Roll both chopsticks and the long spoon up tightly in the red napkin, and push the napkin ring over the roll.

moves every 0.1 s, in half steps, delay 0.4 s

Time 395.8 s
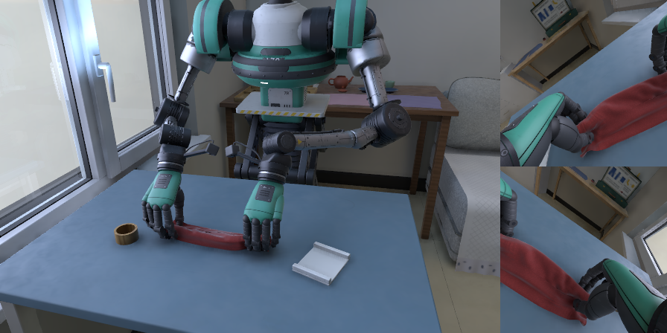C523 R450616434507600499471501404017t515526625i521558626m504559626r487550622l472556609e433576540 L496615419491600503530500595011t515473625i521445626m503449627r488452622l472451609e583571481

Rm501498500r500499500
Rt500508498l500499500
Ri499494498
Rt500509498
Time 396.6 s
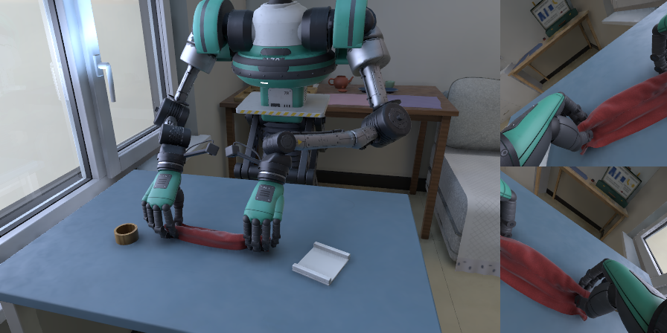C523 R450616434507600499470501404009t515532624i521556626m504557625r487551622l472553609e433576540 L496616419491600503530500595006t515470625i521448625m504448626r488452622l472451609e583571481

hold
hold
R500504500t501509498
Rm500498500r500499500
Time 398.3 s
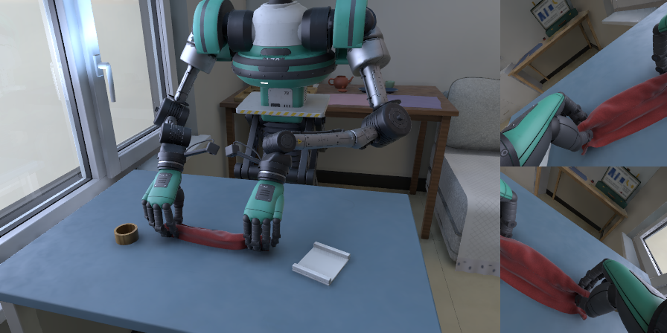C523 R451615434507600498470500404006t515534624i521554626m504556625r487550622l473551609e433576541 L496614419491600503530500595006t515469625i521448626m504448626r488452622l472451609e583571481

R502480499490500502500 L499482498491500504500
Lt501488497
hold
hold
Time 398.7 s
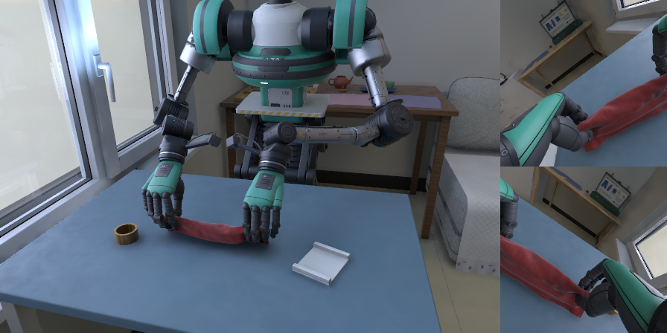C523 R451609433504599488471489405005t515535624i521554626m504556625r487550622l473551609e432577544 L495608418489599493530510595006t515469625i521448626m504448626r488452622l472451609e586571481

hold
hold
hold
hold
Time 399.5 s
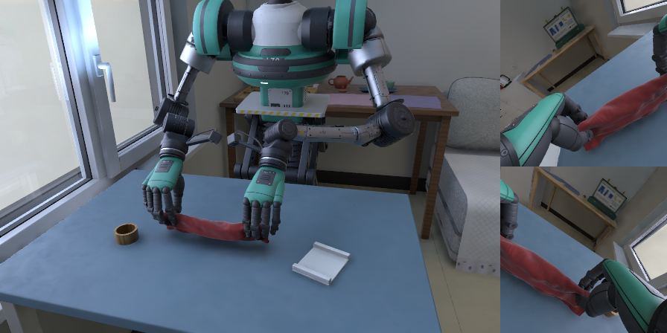C523 R450608433503599486471488405005t515535624i521554626m504556624r487550622l473551609e432577544 L495607418488599491530512595006t515469625i521448626m504448626r488452622l472451609e586571482

R499468498469500509500 L499468498469500509500
R501478504473500508500 L501478504473500508500
R505494513 L503494514
R508512522498500501500e498502522 L507512523e512504510
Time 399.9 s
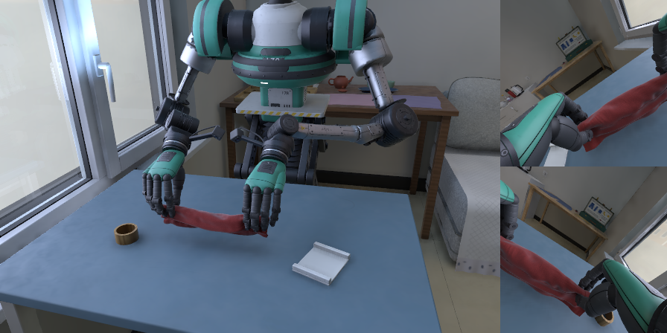C523 R450600431497594465472466410005t515535624i521554626m504556624r487550622l473551609e432578551 L495599417482594471529534590006t515469625i521448626m504448626r488452622l472451609e590572485

R509522529504500499500 L509522529504500499500e512502510
R509528531506500498500 L509526531506500498500e512504515
R509528531508500499500 L509526531506500500500e510506515
R511526530 L509526529506500500500e510506515
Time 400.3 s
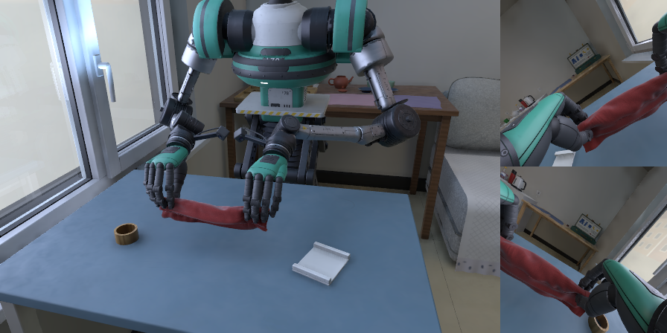C523 R451598433493589454474454415005t515535624i521554626m504556624r487550622l473551609e433579557 L495598419478589460527545585006t515469625i521448626m504448626r488452622l472451609e593574488

R507514519504500499500 L504516518504500499500e505502509
R502504506
hold
L500500500
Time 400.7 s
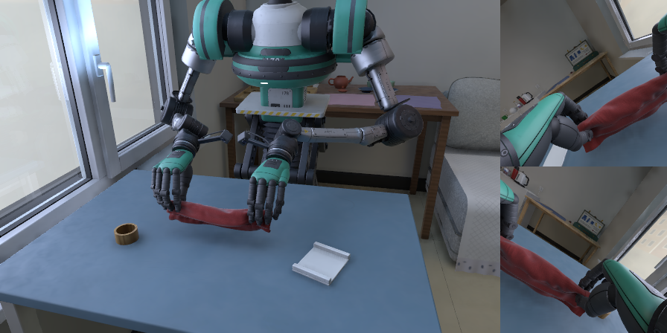C523 R453604440494591458473458413005t515535624i521554626m504556624r487550622l473551609e433579562 L498603425479591464528541587006t515469625i521448626m504448626r488452622l472451609e596575492

hold
R501500502 L501500502
R504510509 L504510509
R506520517 L505520519
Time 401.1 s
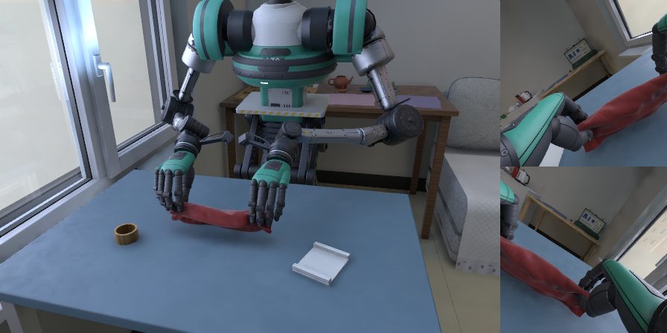C523 R453605441495591459473459413005t515535624i521554626m504555624r487550622l473551609e433579563 L498604426479591464528540587006t515469625i521448626m504448626r488452622l472451609e596575492

R507524523502500499500 L507524523502498499500
R507522525506500498500 L507522523504498499500
R509518524512500498500 L507518525511500496500
R509514524519500495500 L509514524519500495500
R507510519527500492500 L506508517529500491500
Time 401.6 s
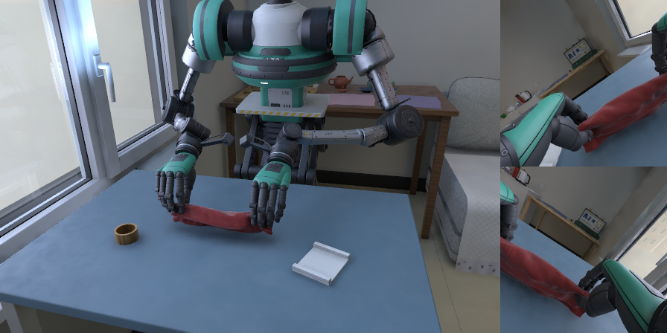C523 R454608443495591459473460413005t515535624i521554626m504555624r487550622l473551609e434579566 L499607429480591465528540587006t515469625i521448626m504448626r488452622l472451609e598576494

R502506512534500489500 L504506511534500489500
R501504508540500487500 L501504508540500487500e478490465
R500504506544500488500 L502502506544500486500
R501502504546500487500 L501500504546500485500
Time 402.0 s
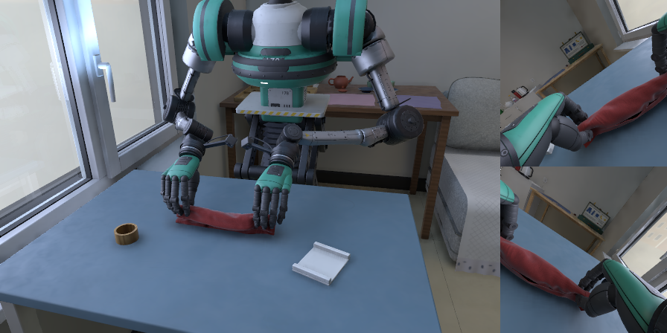C523 R456612449498595470471470409005t515535624i521554626m504555624r487550622l473551609e433579566 L500611435483595475529530591006t515469625i521448626m504448626r488452622l472451609e598576494

R501502502546500485500 L501502504546500485500
R498502501546500485500 L501502502546498487500
R498502501546500487500 L501502502546498487500
R500504500546498487500 L500502500546500485500
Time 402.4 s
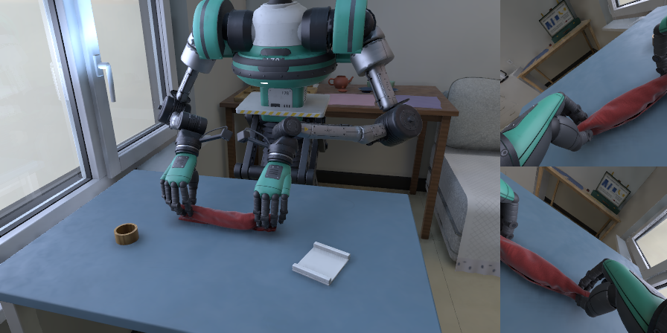C523 R456613452507600499470502405004t515535624i521554626m504555624r487550622l473551609e432578554 L501612437492600504530498595006t515469625i521448626m504448626r488452622l472451609e592574487

R500504500544498488500 L500504500546500485500
R499504498544500486500 L500504500546500485500
R499506498546500485500 L500504500544500486500
R497506499546500487500 L500504500544500488500e448468468
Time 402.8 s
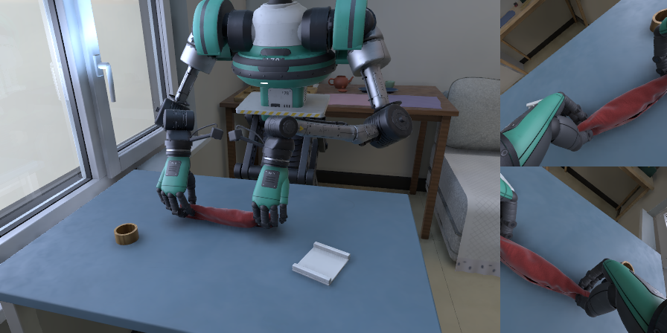C523 R457614454518593533472537411004t515535624i521554626m504555624r487550622l473551609e434576538 L502613439502592538528463588006t515469625i521448626m504448626r488452622l472451609e581571481

R497506499541500489500 L500506500543500488500e454460464
R500504500525500493500 L500502500524500491500
L500500500
L500498500500500500500
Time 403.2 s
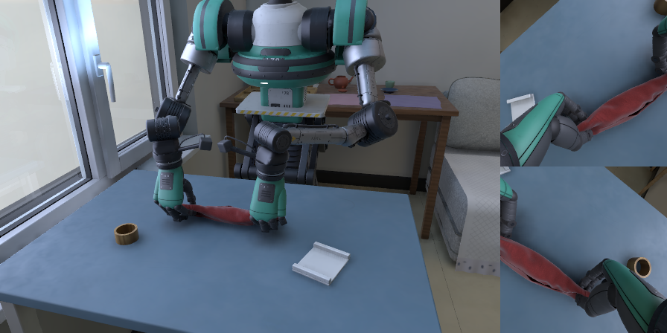C523 R457614455527573562479568430004t515536624i521554626m504555624r487550622l473551609e438571523 L502613440512573567522432570005t515468625i521448626m504449626r488452622l472451609e569566474

R501500502
L500500500
hold
hold
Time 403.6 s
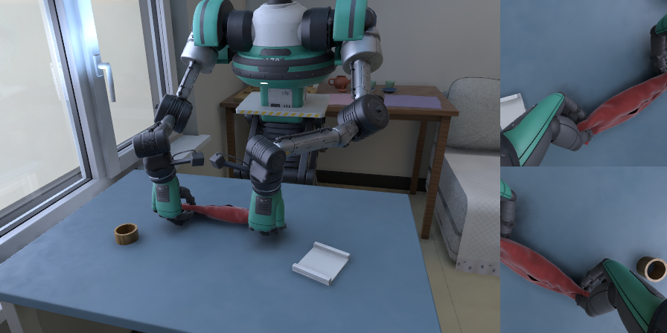C523 R457614455530561573482579441003t515536623i521553626m504555624r487550622l473551609e440569519 L502613441516561578519421558005t515468625i521448626m504449626r488452622l472451609e565563471

hold
hold
hold
hold
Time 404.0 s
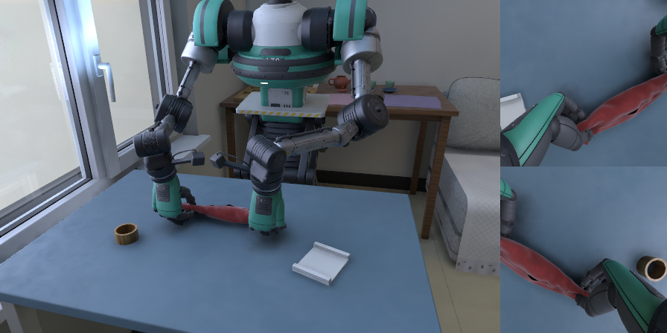C523 R458614455530561573482579441003t515536623i521553626m504555624r487550622l473551609e440569519 L502613441515561578519421558005t515468625i521448626m504449626r488452622l472451609e565563471

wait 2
R500498500 L500498500
Rt500506499i500496499r500501500l499502500 L500496500i500504498m500503498r500499500l500498500e506492493
R500496500t500502500i500501499m500503501r500506500l499506500 Lt500494499i500499500m500497499r500493500l500494500
R500494500t500498501i500506500m500505501r501508500l500507500 L502496499t500499500i500495500m500493500r500492500l500492500
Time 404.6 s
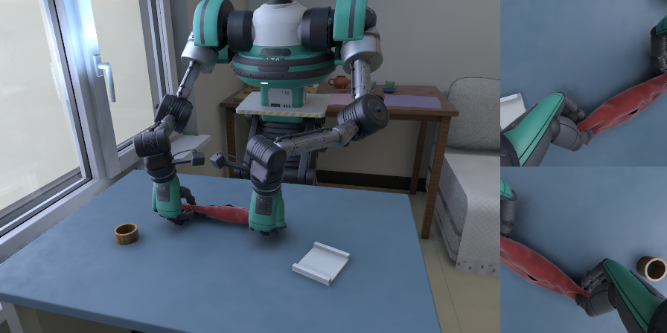C523 R458614455530562573482579441003t515536623i521553626m504555624r487550622l473551609e440569519 L502613441515561578519421558005t515468625i521448626m504449626r488452622l472451609e565563471

Rt500494501i500510500m500508501r501512500l500509500 L501496502t499505501i500489500m500488500r500489500l500487500
R500496500t500496500i500506500m500503500r500506500l500507500 L501494502t499502501i500494500m500494500r500494500l500493500
R500496500t500493500i500508500m500508500r500509500l501508500 L500496500t500506500i500492500m500492500r500491500l500492500
R500496500m499508501l500508500 L500496500t500506500i500495500m500494500r500492500l500493500
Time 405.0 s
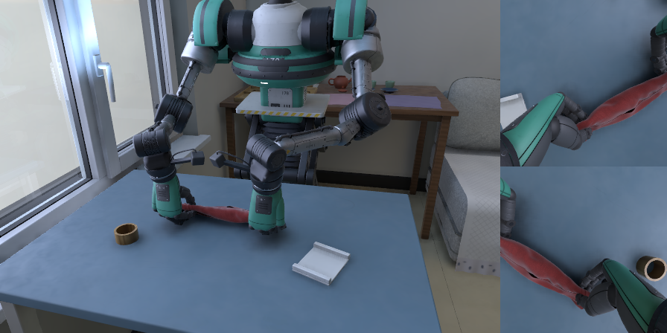C523 R457614455530562573482579441003t515537624i521554625m504556625r487553622l472554609e440569519 L502613440515561578519421558001t515464624i521447626m504448625r488449622l472448609e566562470

Rm499508500 Lt500505500
Rm499507501
hold
Rm500506502
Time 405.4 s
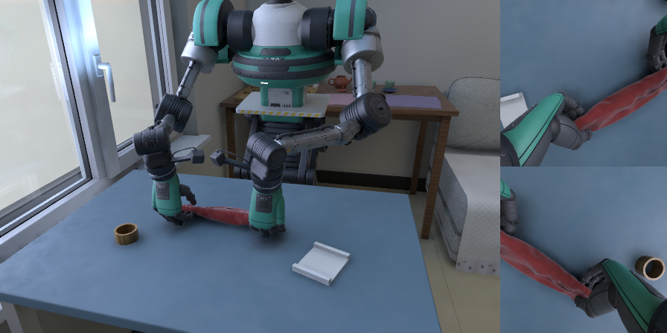C523 R457613455530562573482579441016t515531624i521563625m504562624r488563622l473564609e440568518 L502612441515561578519421558015t515468624i521438625m504438625r488439622l472437609e566562470

Rm500506502
Rm500507502
Rm500507502 Lm501500501
hold
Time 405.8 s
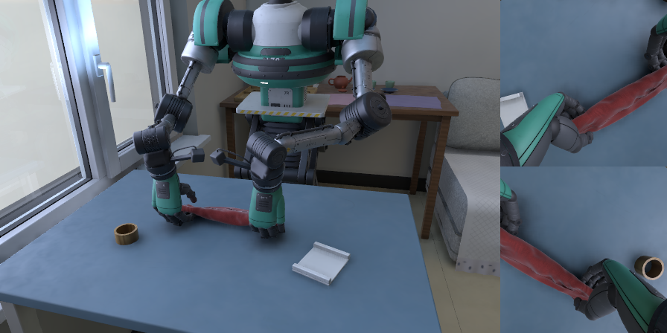C523 R458612455530562573482579441022t515528624i521566625m504564624r488566622l472569609e440568518 L502612441515561578519421558022t515472625i521435625m504434625r488434622l472432609e566562470

Rm500507502
hold
R496502500m500507502 L502500495
R482498496 L511496485
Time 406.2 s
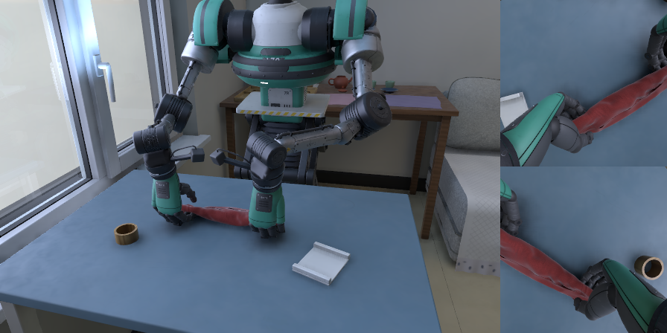C523 R458612455530562573482579441022t515528624i521566625m504565625r488566622l472569609e440568518 L502612441515561578519421558022t515472625i521435625m504434625r488434622l472432609e566562470

R467494493t500499500m500507502 L521490475t500501500i500498500m499498500r500499500l500498500
R462488491 L525482471
R465480492t500495500i500504500m499508501r500505500l500504500 L524474472t500503500i500497500m500497499r500497500l500497500
R469464492t500493500i500507500m500505499r500508500l500507500 L518460478t500508500i500493500m500492500r500492500l500492500
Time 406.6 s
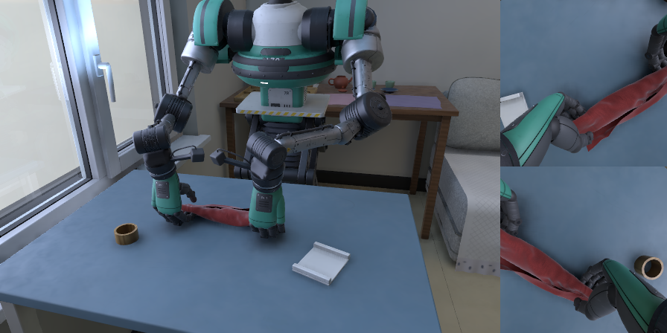C523 R457612455530562573482579441023t515528624i521566625m504566625r488566622l472569609e439568518 L503612440515561578519421558022t515472625i521435625m505435626r488434622l472432609e567561470

R469454492496502500500t500496500i500504500m500499499r500505500l500504500 L507452489494500502500t500503500i500498500m500498500r500497500l501498500
R463458488482504498500t500493500i500507500m500502498r500507500l500507500 L485460506478500504500t500506500i500494500m500494500r500494500l501494500
R456466485471506498500t500496500i500504500m500500499r500503500l500504500 L468474523462502506500t500502500i500498500m500499500r500499500l500499500
R449476483463506497500t500491500i500509500m500507499r500508500l501509500 L455484534454502509500t500507500i500493500m500493500r500493500l500493500
